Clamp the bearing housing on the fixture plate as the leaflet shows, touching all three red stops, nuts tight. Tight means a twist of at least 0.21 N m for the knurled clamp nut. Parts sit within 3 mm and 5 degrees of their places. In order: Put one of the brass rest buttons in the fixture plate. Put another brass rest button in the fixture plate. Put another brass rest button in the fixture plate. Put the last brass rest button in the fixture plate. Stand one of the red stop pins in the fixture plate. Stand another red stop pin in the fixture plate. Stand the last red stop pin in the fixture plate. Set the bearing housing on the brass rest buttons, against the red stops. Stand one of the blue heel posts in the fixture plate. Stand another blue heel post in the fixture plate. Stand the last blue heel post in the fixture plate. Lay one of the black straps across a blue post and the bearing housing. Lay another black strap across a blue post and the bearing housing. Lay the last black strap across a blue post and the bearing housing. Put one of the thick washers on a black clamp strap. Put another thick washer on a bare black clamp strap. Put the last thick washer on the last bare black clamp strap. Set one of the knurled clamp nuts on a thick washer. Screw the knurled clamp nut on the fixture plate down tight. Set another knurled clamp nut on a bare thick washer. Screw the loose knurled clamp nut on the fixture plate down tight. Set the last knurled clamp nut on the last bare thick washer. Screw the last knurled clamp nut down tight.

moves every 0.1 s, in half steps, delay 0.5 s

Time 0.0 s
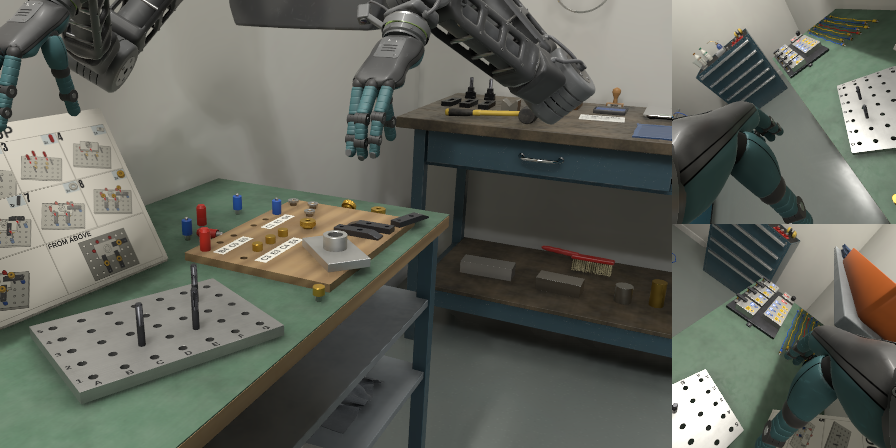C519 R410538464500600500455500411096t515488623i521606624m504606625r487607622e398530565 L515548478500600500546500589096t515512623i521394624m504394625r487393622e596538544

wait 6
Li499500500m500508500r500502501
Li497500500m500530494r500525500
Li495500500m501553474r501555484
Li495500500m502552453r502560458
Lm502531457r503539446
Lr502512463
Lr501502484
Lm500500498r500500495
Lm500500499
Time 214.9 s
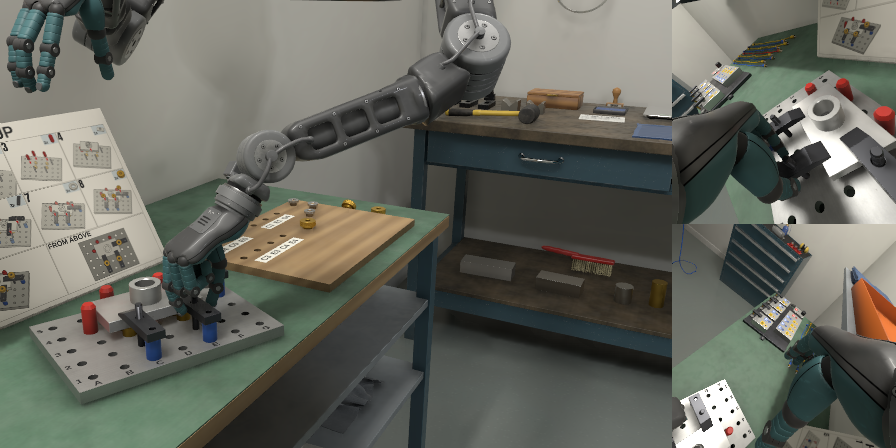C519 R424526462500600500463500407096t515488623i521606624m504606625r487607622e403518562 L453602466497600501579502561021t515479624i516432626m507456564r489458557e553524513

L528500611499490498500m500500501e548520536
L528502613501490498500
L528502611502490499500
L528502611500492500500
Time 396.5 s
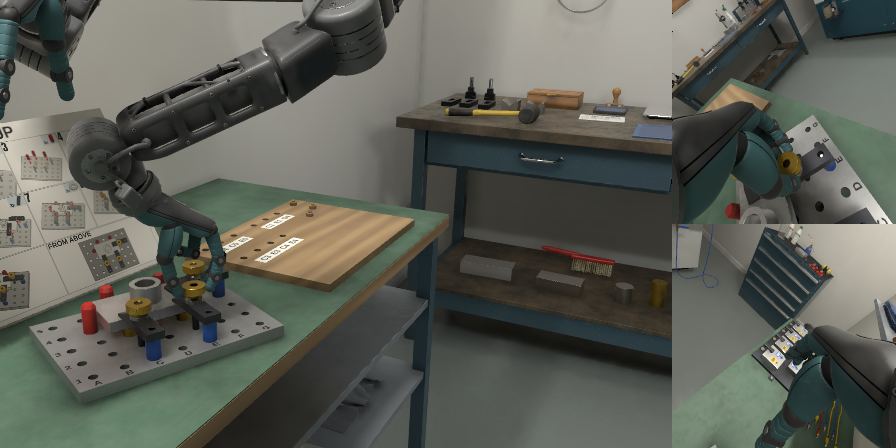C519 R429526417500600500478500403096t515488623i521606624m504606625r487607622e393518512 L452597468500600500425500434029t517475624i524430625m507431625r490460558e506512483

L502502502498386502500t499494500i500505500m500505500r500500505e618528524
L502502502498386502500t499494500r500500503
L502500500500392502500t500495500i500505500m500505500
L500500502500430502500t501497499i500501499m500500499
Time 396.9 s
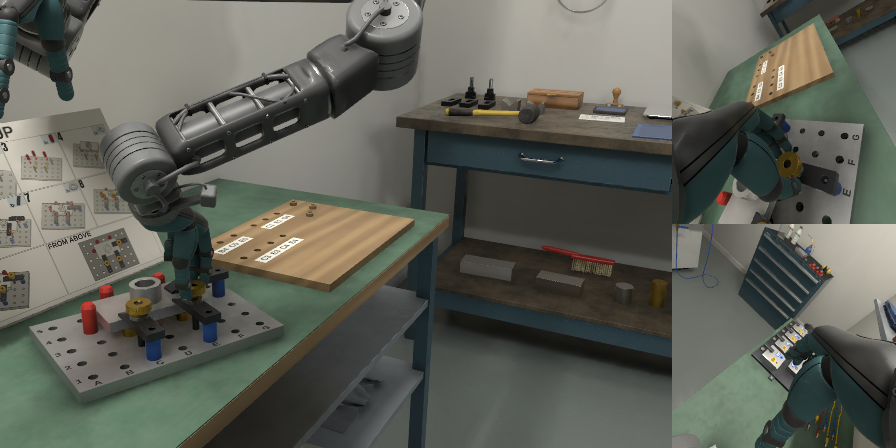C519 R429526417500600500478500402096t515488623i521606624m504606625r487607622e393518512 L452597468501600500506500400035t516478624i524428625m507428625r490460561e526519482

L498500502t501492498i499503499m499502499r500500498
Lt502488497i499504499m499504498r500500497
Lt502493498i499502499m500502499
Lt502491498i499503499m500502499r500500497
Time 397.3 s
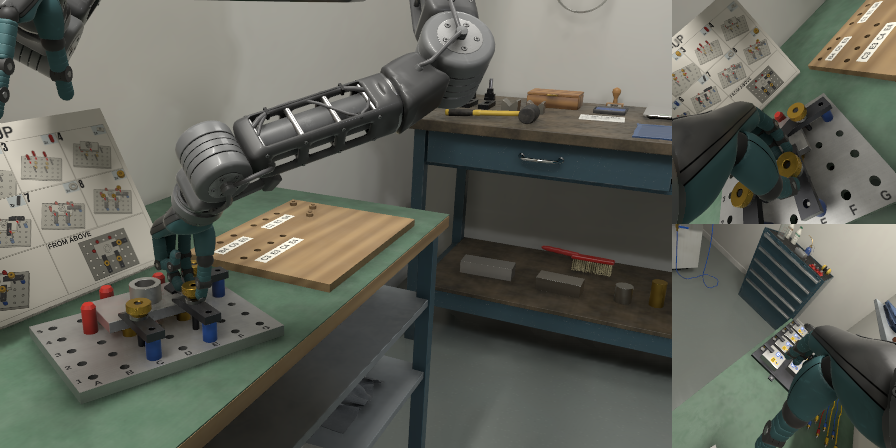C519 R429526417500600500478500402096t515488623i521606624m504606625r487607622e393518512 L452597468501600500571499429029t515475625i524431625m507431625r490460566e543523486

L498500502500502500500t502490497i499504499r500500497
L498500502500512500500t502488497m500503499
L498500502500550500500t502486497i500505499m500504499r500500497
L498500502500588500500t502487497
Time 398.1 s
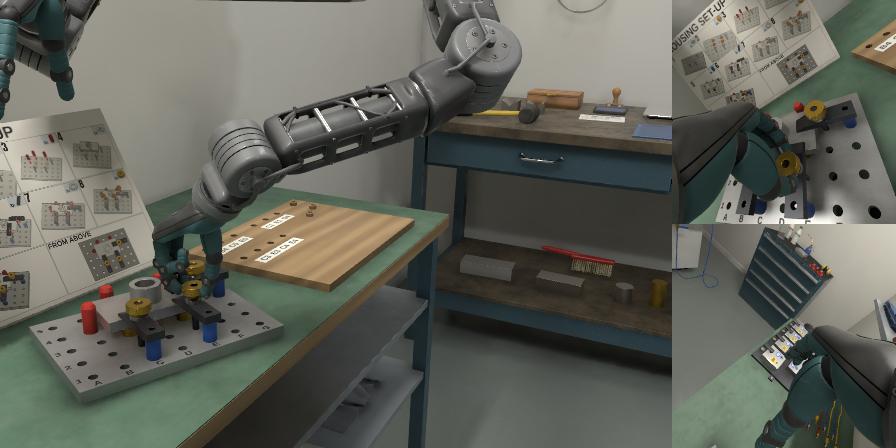C519 R429526417500600500478500403096t515488623i521606624m504606625r487607622e393518512 L453597468500600500586500448025t515473624i523432625m506433624r490460561e551525490

L500498502500616498500t500485496i499508498m500506498r500499499e397464495
L500498502500616498500t500486496m500505498r500499499
L500498500500616498500t499488497i500507499m500504499r500499499
L500498498500608498500t499492498i500504499m500503499
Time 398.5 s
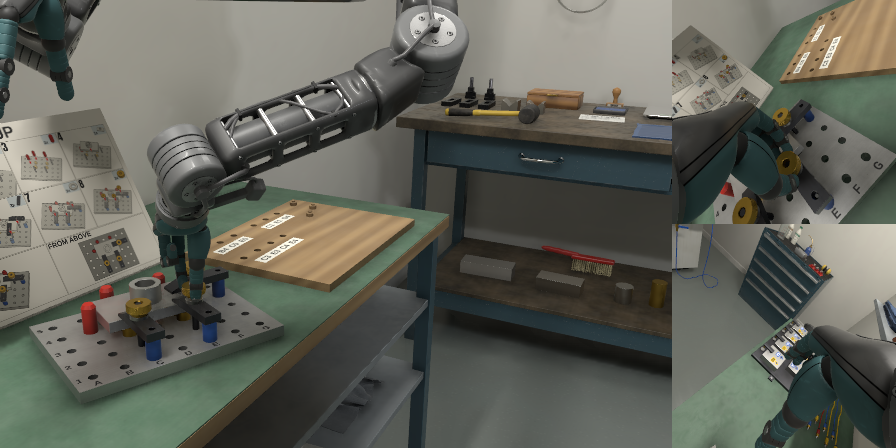C519 R429526417500600500478500403096t515488623i521606624m504606625r487607622e393518512 L452597468499600500515500401025t516473624i523432625m506434624r490459557e526519482

L500498498500570498500t500497500i500502500m500501500
L500498498500518498500t500501500i499499500m500499500r500501501
L500500498498456500500t500503500i499497500m500497500e511502495
L500500498498410500500t500505500i500495500m500496500
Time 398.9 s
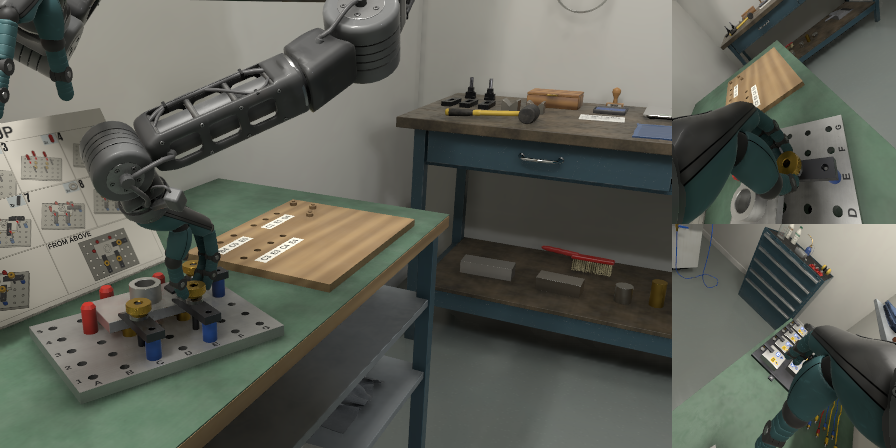C519 R429526417500600500478500403096t515488623i521606624m504606625r487607622e393518512 L452597468500600500445500416024t516473624i523432625m506434625r490458556e511514482

L502500498500388500500
L502502500500384500500
L502502500500386500500t500502500i500500499m500499500r500501504e597528498
L502502500500386502500m500499500r500501505
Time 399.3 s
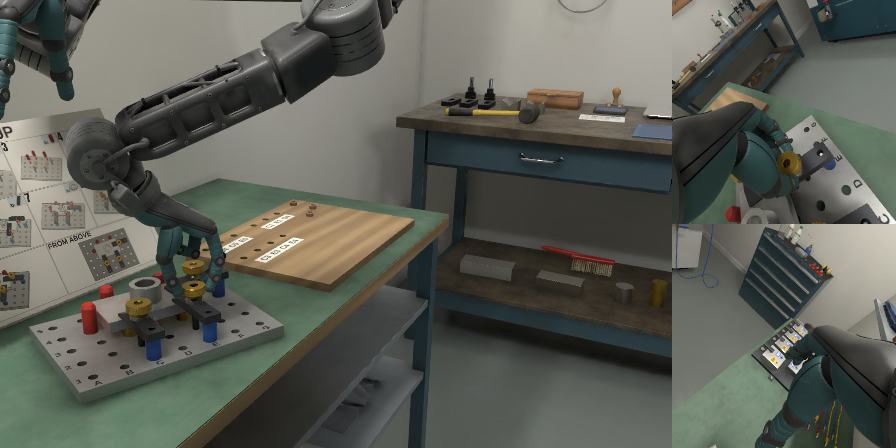C519 R429526417500600500478500402096t515488623i521606624m504606625r487607622e393518512 L452597468500600501420501440027t515474625i524431626m506432625r490458556e505512483

L502500500500386502500i500501500m500499500r500501506
L502502502500384500500t500494500i500504500m500505500r500501506e618528524
L502502500498384500500t500494500m500505500
L502500500498394502500i500505500m500505500r500500503
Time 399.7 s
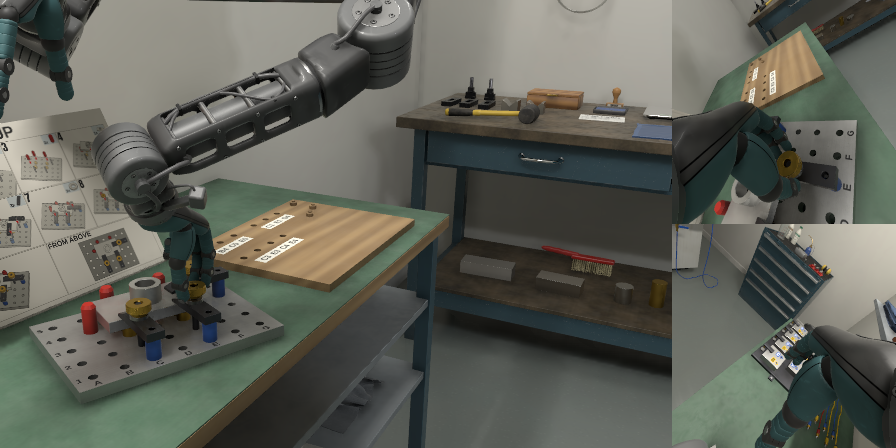C519 R429526417500600500478500402096t515488623i521606624m504606625r487607622e393518512 L452597468501600500486500401035t515478625i524426626m506429625r490458557e515516482

L500500502499434504500t500499500i500501500m500500499
L498500502500484502500t501494498i499502499m500502498r500500499
L496500500500544500500t502487497i499505499m500505498r500500497
L498500500500590500500t502485496i499506499m500506499
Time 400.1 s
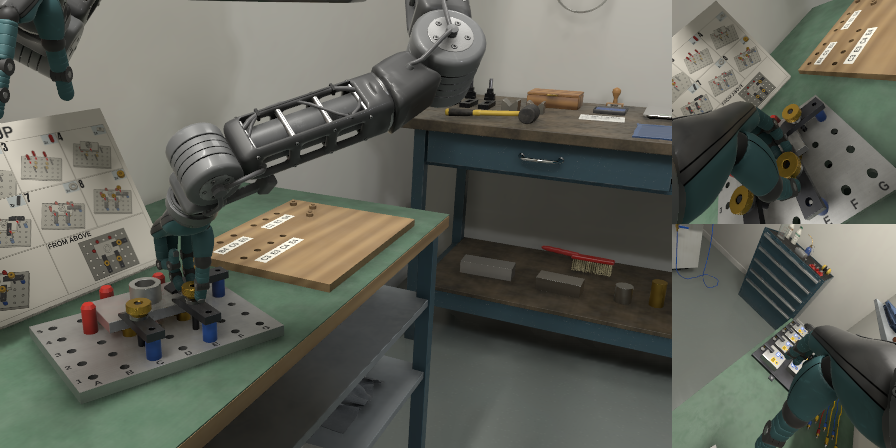C519 R429526417500600500478500402096t515488623i521606624m504606625r487607622e393518512 L452597468501600501564500423032t515476625i524429625m506430625r490460564e538522484

L496498502500612500500t500486496i500507498m500506498r500500497
L496498502502616500500t499486496i499508498m500507498r500500497
L498498502502618500500
L498498502502618500500r500500497e385462486
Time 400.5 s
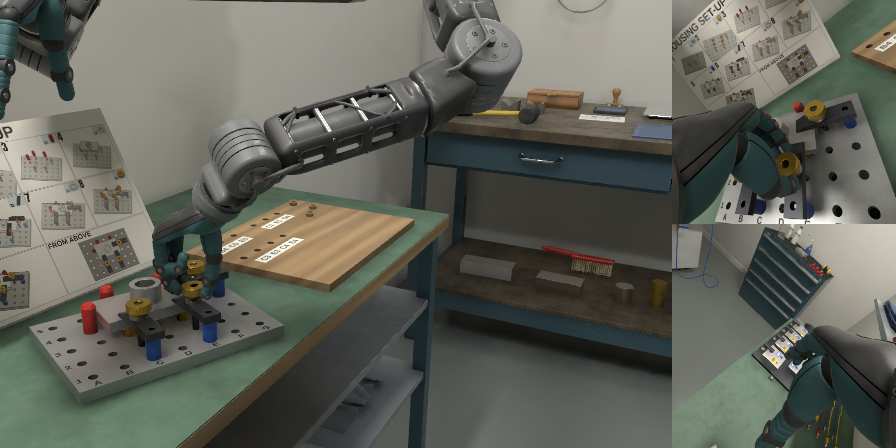C519 R429526417500600500478500403096t515488623i521606624m504606625r487607622e393518512 L453597468500600500586500449026t515474624i523431625m506433624r490460565e551525489

L498498502500618498500r500499497
L498496502500616498500
L498496500500616498500
L500496500500610498500t499489497i500505499m500504499r500500499
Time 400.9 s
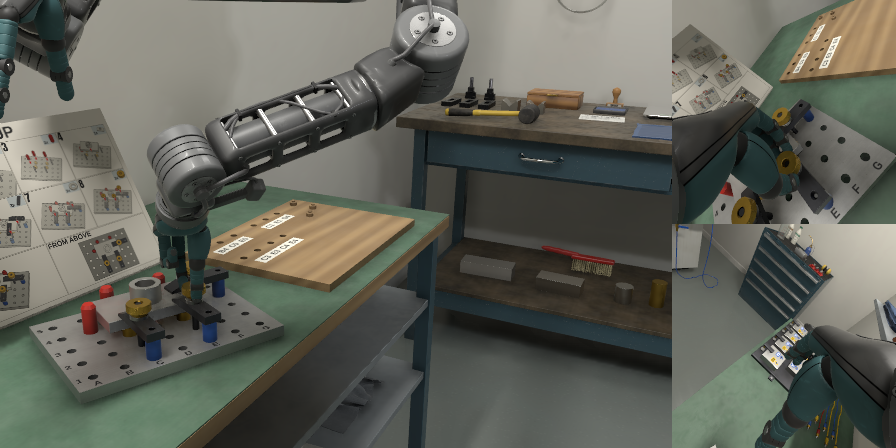C519 R429526417500600500478500403096t515488623i521606624m504606625r487607622e393518512 L453597468500600500525500403024t516473624i524432625m506434624r490460561e532521483

L500496498500570498500t500496499i500502499m500502499
L500498498500518500500t500501500i500499500m500499500r500500501
L500498498498456500500t500504500i499497500m500497500r500500501e510500497
L500498500498412500500t500505500i499496500m500496500
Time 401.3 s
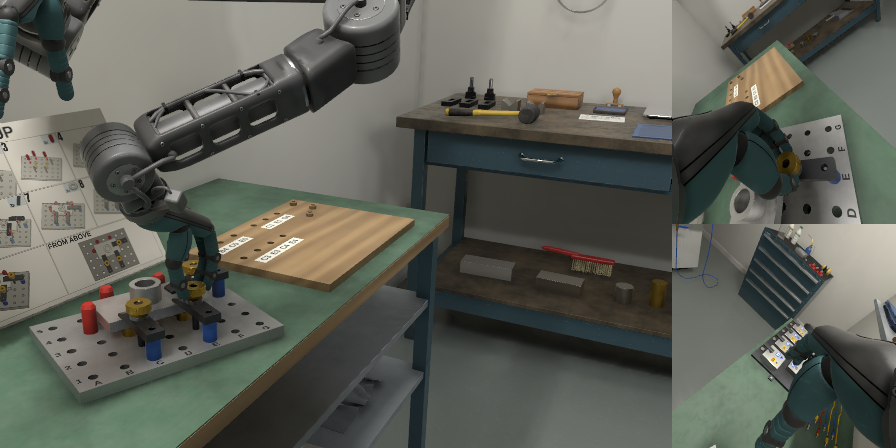C519 R429526417500600500478500403096t515488623i521606624m504606625r487607622e393518512 L452597468500600501437500422024t516473624i523432625m506434625r490459558e508513483

L502500500500390500500i500497500
L502502500500386500500t500502500i500499500
L502502500500384500500t500501500m500498500r500501503e594528494
L500502500500384500500t499501500r500501505
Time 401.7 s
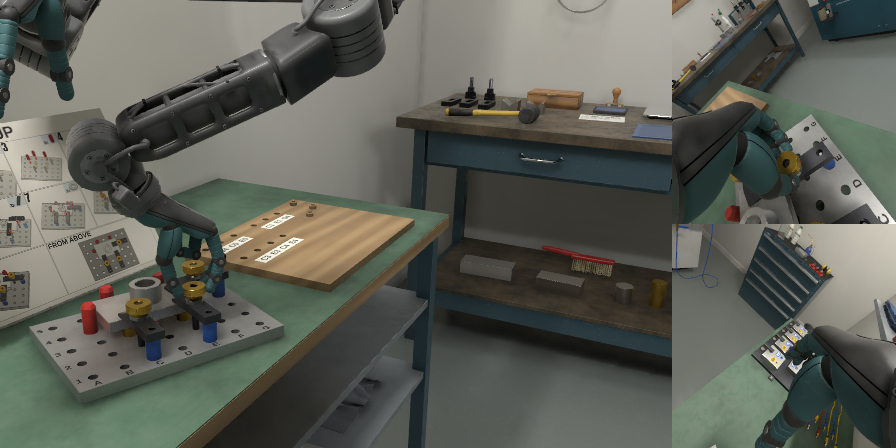C519 R429526417500600500478500402096t515488623i521606624m504606625r487607622e393518512 L452597468500600501420500440027t516474624i524430625m506432625r490459558e505512483

L502502500500384502500i501500500r500501506
L502502500500386502500t499496500i501504500m500505500r500500505
L502500500498386502500m500505500e615524530
L500500500498392502500i500504500
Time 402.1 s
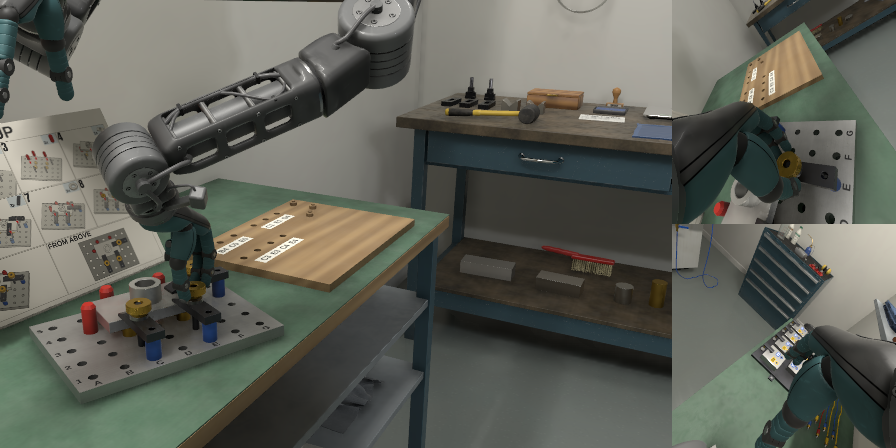C519 R429526417500600500478500403096t515488623i521606624m504606625r487607622e393518512 L452597468500600500496500400034t516478624i523427625m506429625r490459559e520517482

L500500502500432502500t500499500i499500500m500501500
L499500504500474502500t501495499i499502499m500502499r500500499
Lt501489497i499505499m500505498r500500497
Lt501485496i500506499m500506498
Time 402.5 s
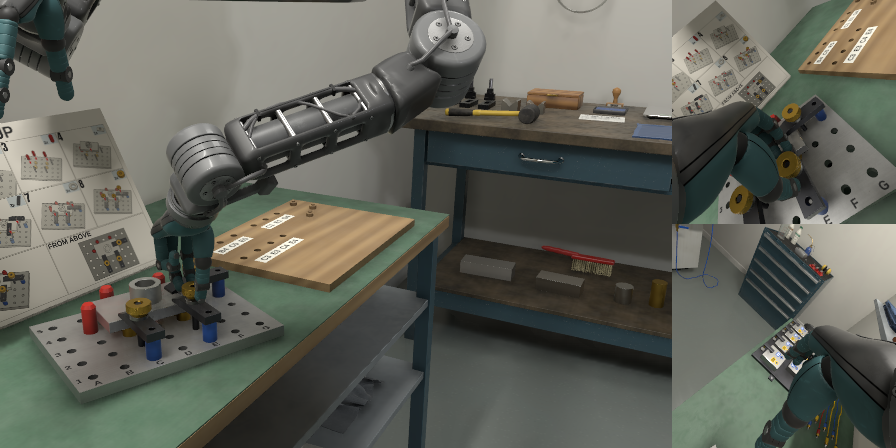C519 R429526417500600500478500402096t515488623i521606624m504606625r487607622e393518512 L452597468501600500563500423032t515477624i524429625m506430625r490460565e538522485

Lr500500497
L498500502500502500500t501486497i499507499m500505499r500500497
L498500502500512500500
L498500502500550500500r500500497
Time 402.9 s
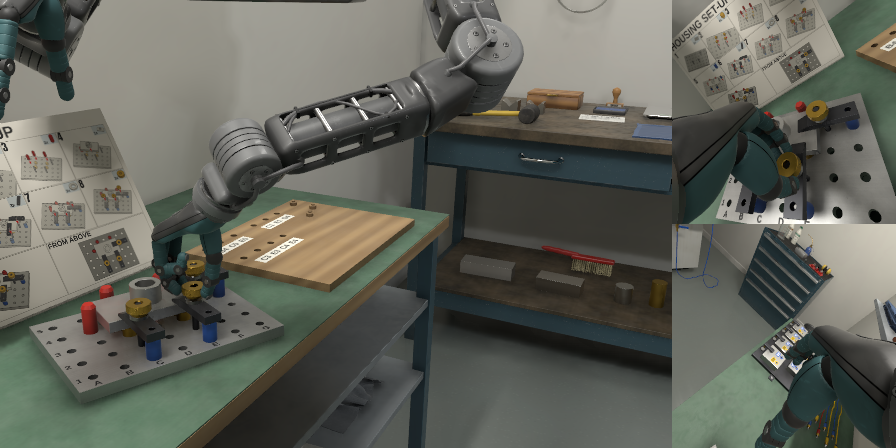C519 R429526417500600500478500403096t515488623i521606624m504606625r487607622e393518512 L452597468500600500589500455027t515475624i523432625m506433625r490460566e551525489

L498500502500590500500m500505498r500499497
L498500502502610500500
L498500502502616498500
L498500502500616498500t501488497i500505499m500504499r500499498
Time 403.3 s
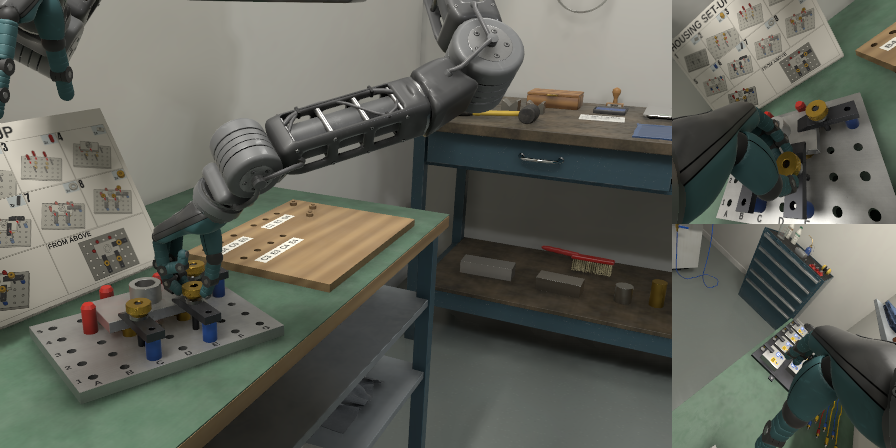C519 R429526417500600500478500403096t515488623i521606624m504606625r487607622e393518512 L453597468500600500589500454024t515473624i523433625m506435624r490460561e551525489

L500500502500616498500m500503499e388462488
L500498502500616498500t500489497
L500498500500616498500r500499499
L500498500500616498500
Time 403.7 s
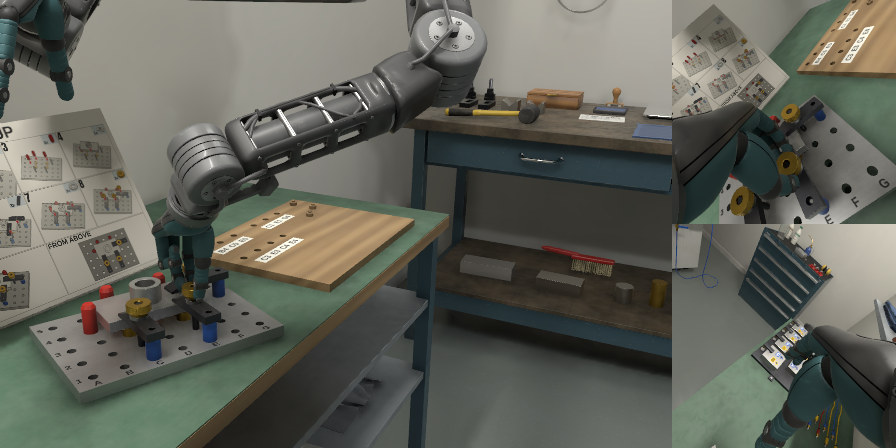C519 R429526417500600500478500403096t515488623i521606624m504606625r487607622e393518512 L452597468499600500544501410024t515473624i523433625m506435624r490459558e538522484

L500498498500608498500t500492498i499504499m500502499
L500498498500568498500t500498500i500501500m500501500
L500498498500516500500t500502500i500499500m500499500r500501501
L500498498498456500500t500504500i500497500m500497500e511500495
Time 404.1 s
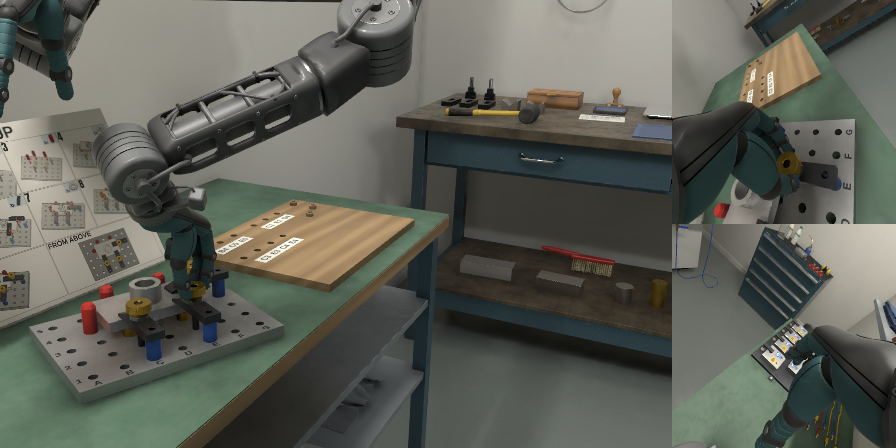C519 R429526417500600500478500403096t515488623i521606624m504606625r487607622e393518512 L452597468500600500463500407025t516473624i524433625m506435625r490458557e515515482

L502500498498410500500t500505500i500496500m500496500
L502500498500388500500
L502502502500384500500t500502500
L500502502500386500500m500498500r500501503e594528496
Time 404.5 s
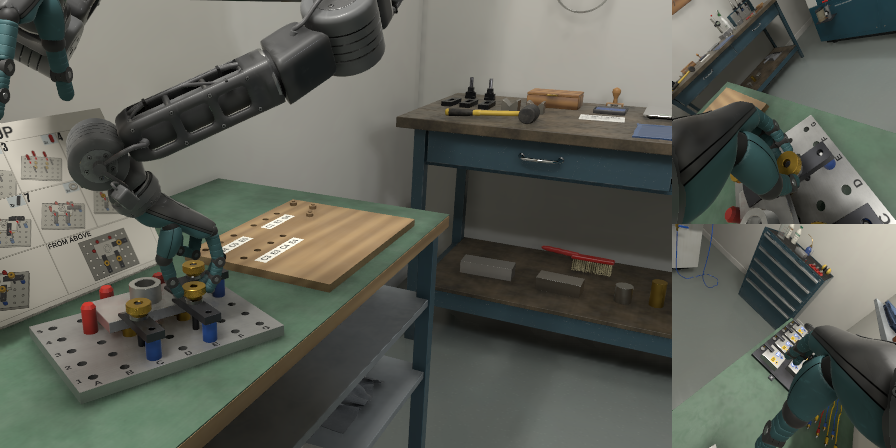C519 R429526417500600500478500403096t515488623i521606624m504606625r487607622e393518512 L452597468500600501417501444026t516474624i524431626m506434625r490457556e505512483

L502502500500386502500t499501500r500501505
L502502498500384502500r500501506
L502502500500384502500t499495500i500507499m500505500r500501507
L500502500498386502500t500495500m500505500e613524530
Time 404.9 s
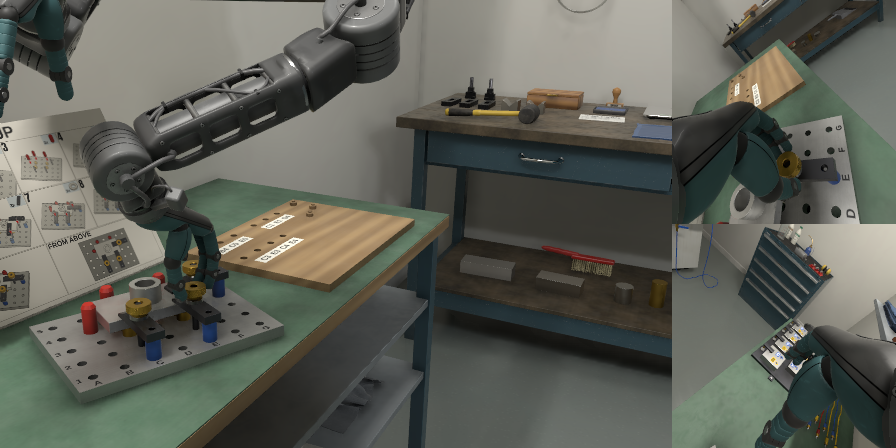C519 R429526417500600500478500402096t515488623i521606624m504606625r487607622e393518512 L452597468501600500475500403035t516478624i524427626m506429625r490458557e515516482

L500500500498394502500i500505500m500505500
L500498502500432502500t500499500i499500500m500501500
L500500502500484502500t501493499i499503499m500502499r500499498
L498500500500544500500t501488497i499506498m500505498r500500497
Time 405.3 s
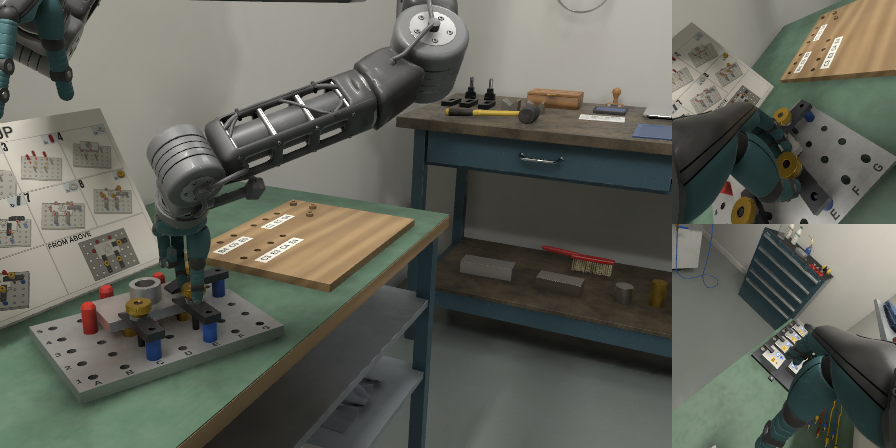C519 R429526417500600500478500402096t515488623i521606624m504606625r487607622e393518512 L452597468501600500546500411036t515479624i524427626m506428625r490460562e532521483

L498500500500590500500t501485496i499506498m500506497r500500497
L496500500500612500500t501486496i499508498m500508497r500500497
L496498502500616500500m500507498r500500497
L498498502502616500500t500487496r500500497
